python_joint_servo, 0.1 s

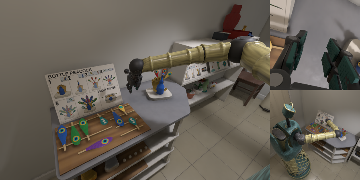R joints 95 40 72 101 61 71 63, 860 -181 919, 46 -15 -88, 6 -98 20, 41. Torso joints 674. Base. Camera 204 158 1376, 74 -40 -54, -45 -89 4
arm.servo_j([1.659, 0.699, 1.256, 1.758, 1.065, 1.236, 1.093])
arm.gripper.move(0.041)
torso.move(0.674)
base.move(0.000, 0.000, 0.000)

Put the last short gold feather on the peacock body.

arm.servo_j([1.610, 0.598, 1.303, 1.617, 1.321, 1.270, 0.984])
torso.move(0.675)
